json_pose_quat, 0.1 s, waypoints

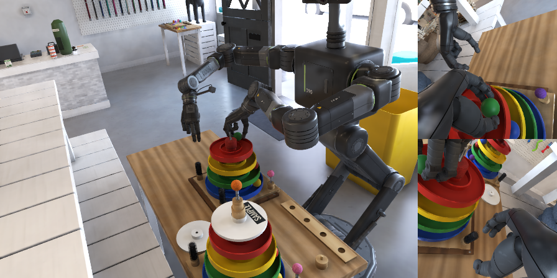R 480 -274 203, 0 0 -100, 40 92 0, 49, tips 15 15 124, 23 79 125, 6 79 125, -10 41 66, -21 39 60. L 348 -150 217, 0 1 -100, -67 74 1, 29, tips 15 -23 124, 24 -67 125, 6 -68 125, -10 -42 56, -22 -41 51. Base. Camera 890 880 845, -33 -81 -48, -90 42 -10
{"right": {"position": [0.480, -0.274, 0.203], "rotation": [0.001, 0.205, 0.979, 0.001], "gripper": 0.049, "thumb": [0.015, 0.015, 0.124], "index": [0.023, 0.079, 0.125], "middle": [0.006, 0.079, 0.125], "ring": [-0.010, 0.041, 0.066], "little": [-0.021, 0.039, 0.060]}, "left": {"position": [0.348, -0.150, 0.217], "rotation": [0.000, 0.361, -0.933, -0.004], "gripper": 0.029, "thumb": [0.015, -0.023, 0.124], "index": [0.024, -0.067, 0.125], "middle": [0.006, -0.068, 0.125], "ring": [-0.010, -0.042, 0.056], "little": [-0.022, -0.041, 0.051]}, "base": [0.000, 0.000, 0.000]}

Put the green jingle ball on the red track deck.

{"right": {"rotation": [0.000, 0.212, 0.977, 0.000], "index": [0.023, 0.078, 0.125], "middle": [0.006, 0.080, 0.125], "ring": [-0.010, 0.040, 0.066]}, "left": {"position": [0.347, -0.151, 0.207], "rotation": [-0.002, 0.358, -0.934, -0.001], "gripper": 0.015, "thumb": [0.016, -0.039, 0.121], "index": [0.023, -0.061, 0.124], "middle": [0.006, -0.060, 0.123], "ring": [-0.010, -0.041, 0.057], "little": [-0.021, -0.040, 0.052]}}
